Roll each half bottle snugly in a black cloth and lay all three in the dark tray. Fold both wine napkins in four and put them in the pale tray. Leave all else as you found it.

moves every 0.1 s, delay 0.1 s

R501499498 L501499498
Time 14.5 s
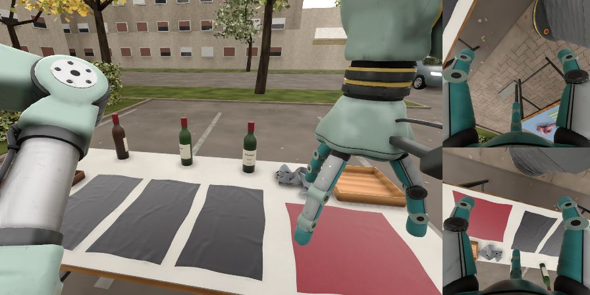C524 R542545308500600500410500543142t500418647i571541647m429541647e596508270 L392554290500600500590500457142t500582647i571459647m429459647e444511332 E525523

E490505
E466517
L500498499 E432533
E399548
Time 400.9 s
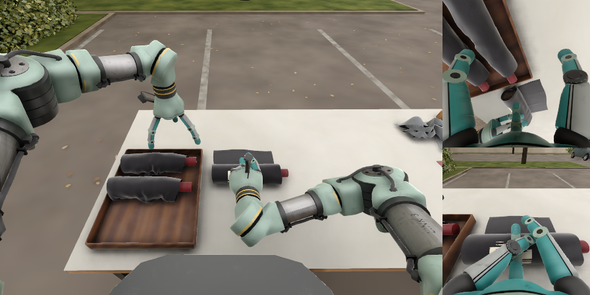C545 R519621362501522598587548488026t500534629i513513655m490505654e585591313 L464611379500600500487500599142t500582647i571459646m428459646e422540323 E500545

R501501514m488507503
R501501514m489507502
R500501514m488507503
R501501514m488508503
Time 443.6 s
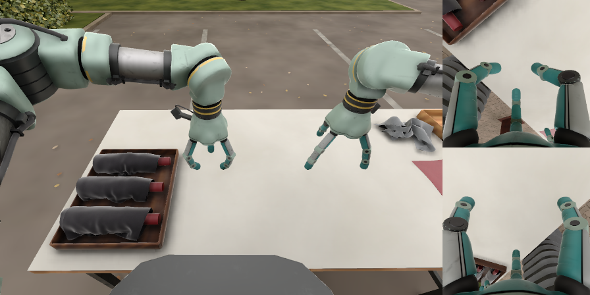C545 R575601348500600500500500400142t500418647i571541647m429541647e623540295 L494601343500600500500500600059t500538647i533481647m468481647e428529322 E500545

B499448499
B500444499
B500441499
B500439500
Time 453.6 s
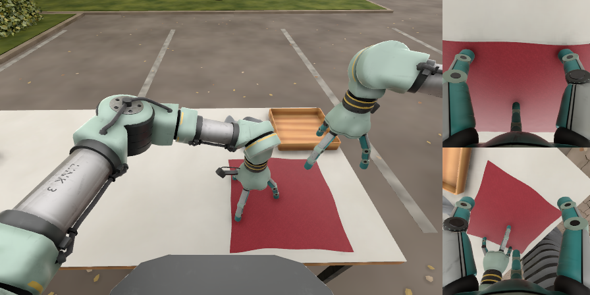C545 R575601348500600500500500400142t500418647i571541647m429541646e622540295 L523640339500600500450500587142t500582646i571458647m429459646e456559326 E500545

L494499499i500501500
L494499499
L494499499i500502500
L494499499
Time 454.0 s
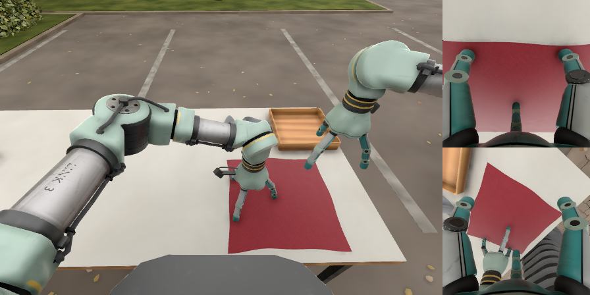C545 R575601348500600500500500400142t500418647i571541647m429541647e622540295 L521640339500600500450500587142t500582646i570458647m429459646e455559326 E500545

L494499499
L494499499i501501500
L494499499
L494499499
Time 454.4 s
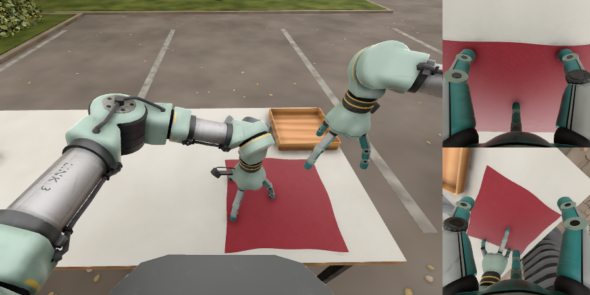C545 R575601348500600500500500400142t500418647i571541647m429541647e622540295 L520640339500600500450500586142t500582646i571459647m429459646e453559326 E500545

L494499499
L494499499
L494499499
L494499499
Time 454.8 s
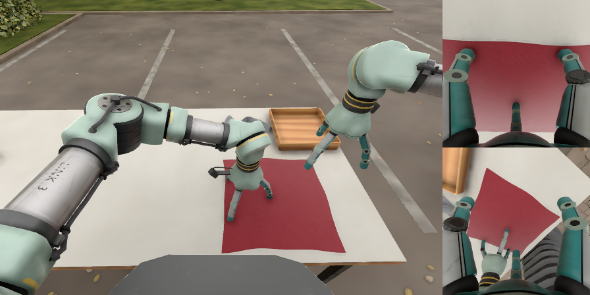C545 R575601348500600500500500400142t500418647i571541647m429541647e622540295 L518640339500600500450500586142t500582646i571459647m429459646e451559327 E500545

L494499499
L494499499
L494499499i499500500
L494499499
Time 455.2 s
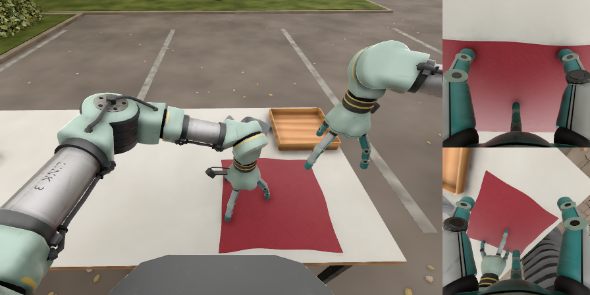C545 R575601348500600500500500400142t500418647i571541647m429541647e622540295 L516640339500600500450500586142t500582646i571459647m429459646e450559327 E500545

L494499499
L494499499
L495499499
hold
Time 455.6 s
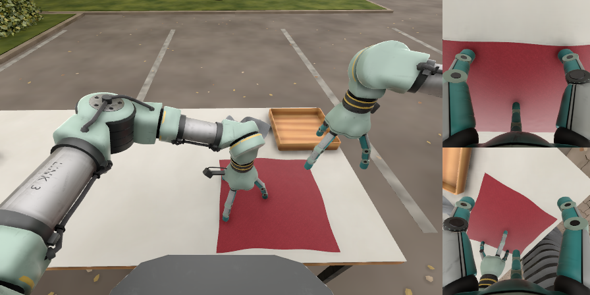C545 R575601348500600500500500400142t500418647i571541647m429541647e622540295 L514640339500600500450500586142t500582646i571459647m429459646e448559327 E500545

L498499499
hold
Li501500500
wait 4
R499499498t500507500i495497500m506497500 L499496499
R498501497t500512500i490494500m511494500 L499494499
R498502495t500512500m510494500 L499490498
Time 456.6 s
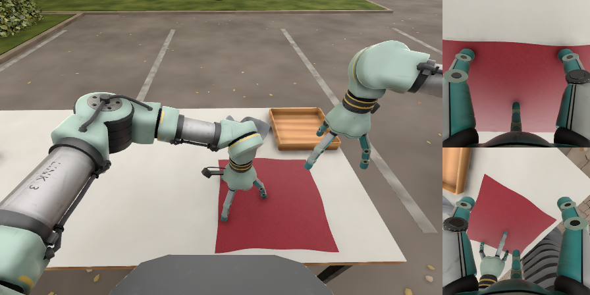C545 R575601347500600500500500400140t500422647i568539647m432539647e622540295 L514639339500600500450500586142t500582646i571459646m429459646e448558327 E500545

R497504493t500509500i492495499m509494500 L499487498t500495500i496502500m504502500
R497505491t500506500i492495499m510494500 L499486497500501500500t500487500i489506500m511506500
R497507490t500505500i491495500m510494500 L499487496500502500500t500487500m510506500
R496507489t500505500i490494500m510495500 L499490495500503500500t500490500i490505499m509506499
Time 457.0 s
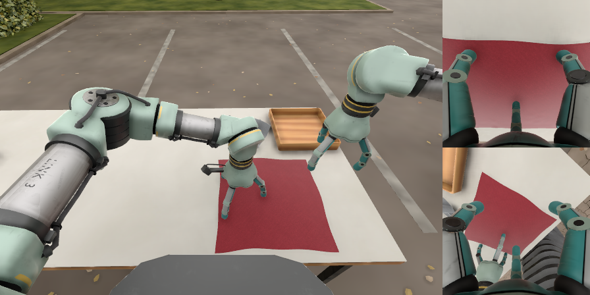C545 R574603345500600500500500400113t500434647i556532647m445531647e623541294 L514635339500600500450500587131t500573646i564463647m436463647e447555327 E500545

R496508488t500506500i490494500m510495500 L498491494500504500500t500494500i490505500m509506500
R496509486t500507500i490494500m510494500 L498492493500505500500t500496500i490506500m510506500
R496509486t500508500i490494500m510494500 L497492492500505500500t500496500i489506500m511506500
R496509485t500508500i490494500m510494500 L497493491500505500500t500494500i490506500m510506500
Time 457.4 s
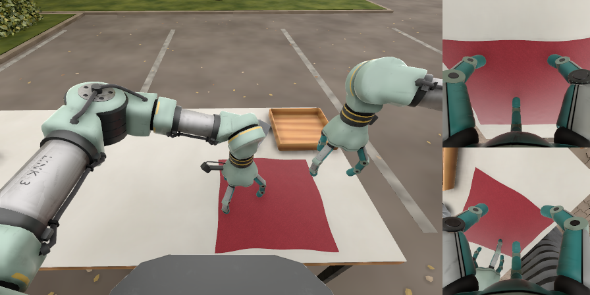C545 R573607341500600500500500400090t500442647i544525647m457525647e625543293 L513632337500600500455500589107t500565647i552470647m448470647e446553327 E500545

R496509485t500509500i490494500m509495500 L497493490500505500500t500492500i490506500m510506500
R496509485t500509500i495498500m504497500 L497494489500505500500t500491500i490506500m511506500
R496509485t500510500i496498500m504498500 L496494488500506500500t500491500i490506500m510506500
R496509484t500508500i499500500m501499500 L496495488500506500500t500491500i491506500m509505500
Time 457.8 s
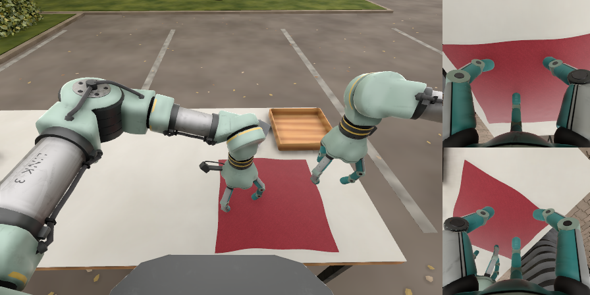C545 R572610336500600500500500400069t500453647i535520647m465520647e626545291 L513630334500600500461500592083t500555647i540476647m460477647e445551327 E500545

R496509484t500505499i490494498m510494498 L496496487500505500500t500492500i496503500m504502500
R496509484t500503500i498499500m501500500 L496496487500505500500t500489500i496502500m503502500
R496509484t500506499i494496499m506497499 L496497487500505500500t500499500i498501500
R496509484t500503500i503502500m496502500 L496497487500505500500t500496499i492504498m508505498
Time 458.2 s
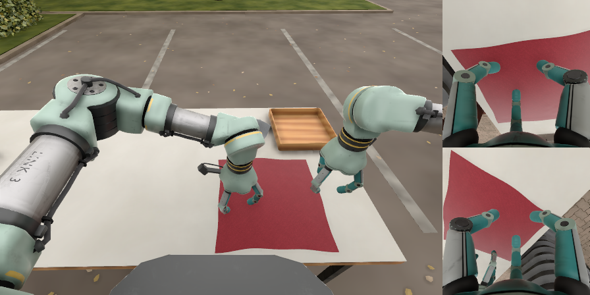C545 R571614331500600500500500400056t500460647i530517646m470517646e628547290 L511629329500600500467500595065t500544647i534480647m466480647e444550327 E500545

R496509484 L496498487500505500500t500497500i499501500m501500500
R496509484 L497498487500506500500t500495500
R496509484 L497498487500506500500t500496501
R497509484 L497499486500506500500t500498500i497501500m503502500
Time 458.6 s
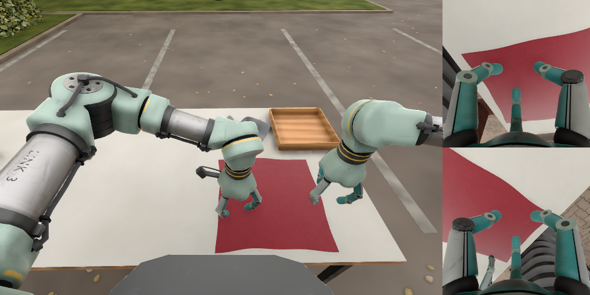C545 R570618325500600500500500400058t500462646i532519646m468518646e629549288 L510629325500600500474500597059t500540646i532482646m468482646e443549327 E500545

R496509483 L496499484500506500500t500493498i491505497m510506497
R496508482 L496500483500506500500t500498500i501499500m499500500
R496508481 L497500482499507500500
R496507481 L497500482499507500500t500502501
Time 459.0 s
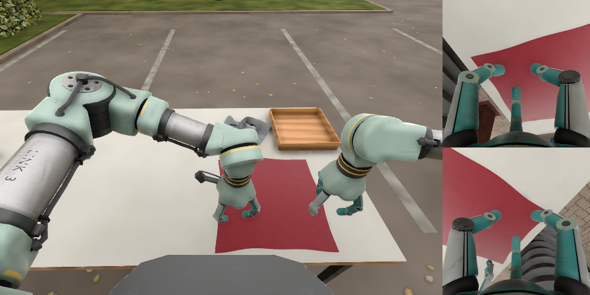C545 R569622319500600500500500400059t500462646i532519646m467519646e630552287 L509629320500600500482499598051t500536646i528484646m472484646e443549327 E500545

R496508482 L497500482500506500500
R496508483 L497501483500506500500
R496509484 L497501484500506500500
R497509485 L497502485500506500500
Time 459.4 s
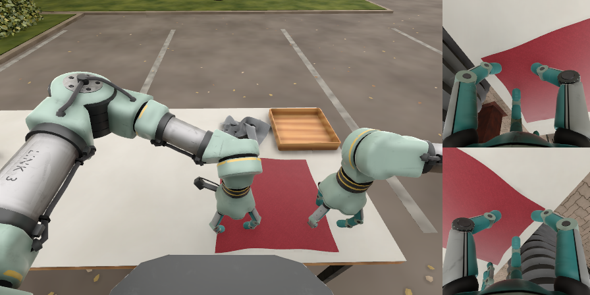C545 R568625313500600500500500400059t500462646i532519646m467519646e631554286 L509630314500600500490500599058t500537647i532481646m468482647e443549327 E500545

R497510487 L497502487500506500500
R498510490 L498503490500506500500
R498511493 L499504492500506500500
R499513494 L499507494
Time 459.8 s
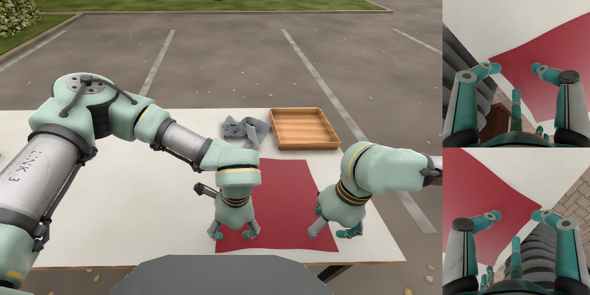C545 R567629309500600500500500400059t500462646i532519646m467519646e631556285 L508631310500600500497500600058t500537647i532481646m468482647e444550327 E500545

R499514496 L499509496
R499513497 L499511497
R499512498 L499512498
R499509498 L499510498
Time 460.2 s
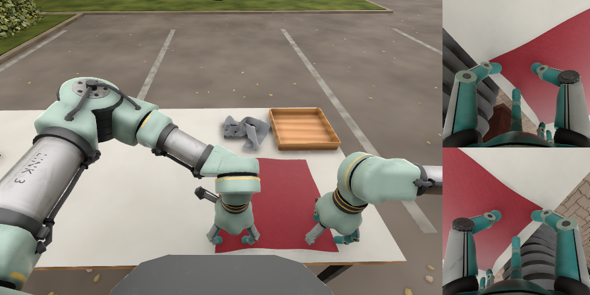C545 R567635308500600500500500400059t500462646i532519646m467519646e631560285 L508635308499600500500500600059t500537647i532481646m468482647e445553327 E500545

R499507498 L499507498
R499503499
L499501499
hold
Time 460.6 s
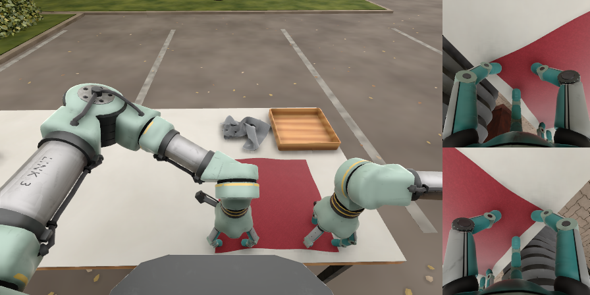C545 R567638308500600500500500400059t500462646i532519646m467519646e631561285 L508637308499600500500500600059t500537647i532481646m468482647e445555327 E500545

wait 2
R500500499 L499500499
R500502499 L499502500500500499500
R501504499 L499504500
R501504499 L498504501
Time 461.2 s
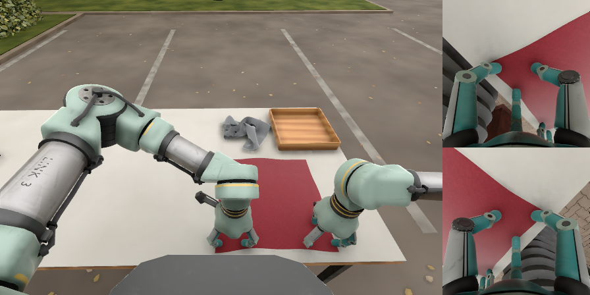C545 R567638308500600500500500400059t500462646i532519646m467519646e631562285 L508638308500600500500500600059t500537647i532481646m468482647e445556327 E500545

hold
hold
hold
R499499499 L499500499
R499500499
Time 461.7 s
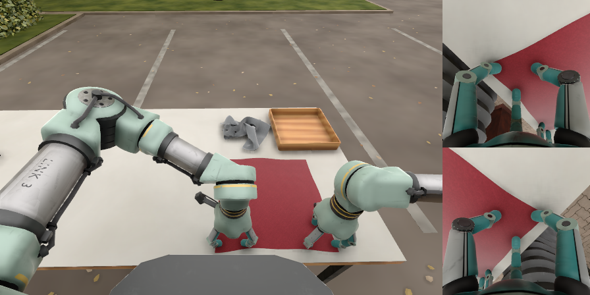C545 R568640308500600500500500400059t500462646i532519646m467518646e631562285 L508639309500600500500500600059t500537647i532481646m467481647e444556327 E500545

R499502499 L499501499
R499503499i500500501 L499502499
R499503499i500500501m500501501
Ri500500501
R499502499t500502500i499499501m502500501 Lt500499500m501500500
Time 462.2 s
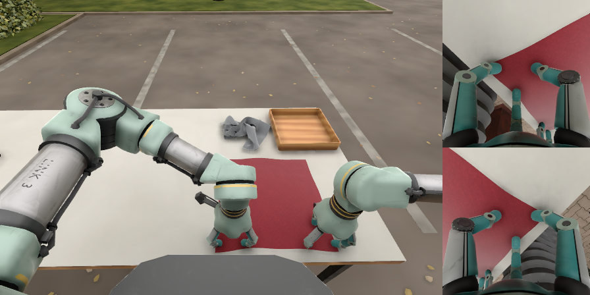C545 R568640308500600500501500400059t500462646i533519646m467518646e631562285 L508640309500600500500500600059t500537647i532481646m467482646e445557328 E500545

Rt500506499i493496499m506497499 Lt500495499i495503499m506503499
Rt500512497i486492496m514493496 L499502499t500491498i489506497m511506497
Rt500514496i482490494m518490494 Lt500489497i486508496m515508496
R500501499500501500500i488493496m515492496 Lt500491498
Rt500504500i496498500m506497500 L499501499i495503500m506503499
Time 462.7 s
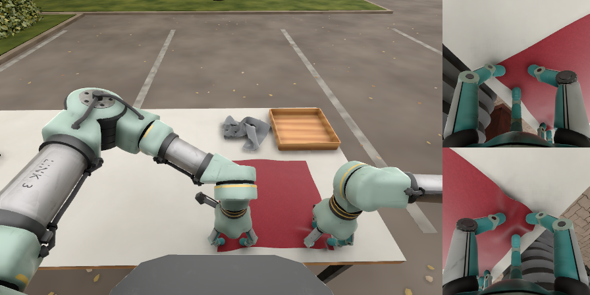C545 R567640308500600500500500400030t500475643i519511642m480511642e631563285 L508640309500600500500500600036t500528644i522487643m478487644e444557327 E500545

R499500499t500500502i502501503m499501503 L499501498t500509503i510494504m490494504
R499501499i503502503m496502503 Lt500512504i511494504
R499499499 L499499499t500514504i511494503
Rm499501501 Lt500512503i510494503m491495502
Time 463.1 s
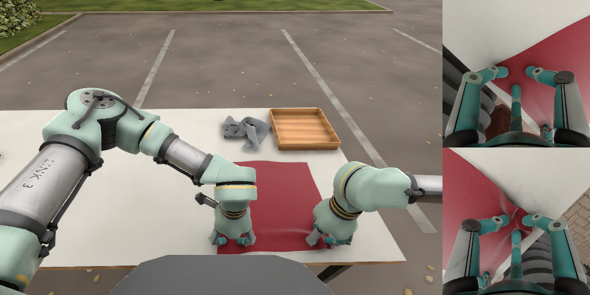C545 R568640308500600500500500400026t500478644i518510644m482510644e631563285 L508640309500600500500500600041t500530646i524486645m476486645e445557328 E500545

Rt500500501 Lt500510502i508495502m492495502
Ri500500501 Lt500509501i507496501m493496501
Li507496501
Rt500499501i501500501m499500501 Lm495497501
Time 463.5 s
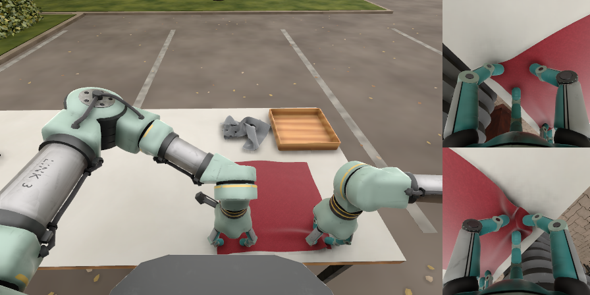C545 R567640308500600500500500400027t500478645i518511644m481511644e631563285 L508639309500600500500500600054t500537647i530483646m470483646e445556327 E500545

Ri502501501m499501501 Lt500499500i499500500m501501500
Rt500495501i505503501m495502501 Lt500490498i491505498m510506498
Rt500491502i509505502m492505502 Lt500484496i484509495m516510495
Rt500489502i510506502m490505502 Lt500484495i483510493m518510493
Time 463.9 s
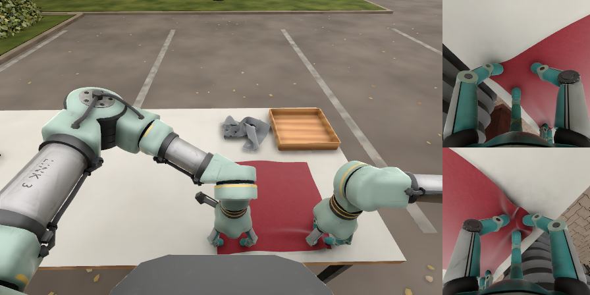C545 R567640308500600500500500400030t500477645i520512645m480511645e631563285 L508640309500600500500500600046t500533646i526485645m474485645e445557327 E500545

Rt500490502i509505502m491505502 L499501499t500490497i489506496m511506496
Rt500492502i508505502m492505502 L500501499t500509503i512493504m488493504
Rt500493501i508504502m492505502
R499499499t500493501i508504502m492505502 L499498499t500512504
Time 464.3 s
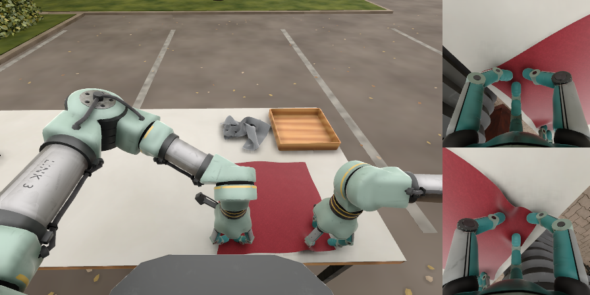C545 R567640308500600500500500400045t500469646i526516646m474515646e631562285 L508640309500600500500500600028t500524643i519489643m481489643e445557327 E500545

Lt500510503i509495503m491495503
Lt500509503i508496503m492495503
Rt500502500i505502501m495503501 Lt500508502m493496502
Rt500504500m495502501 Lt500507502i507496502m493496502
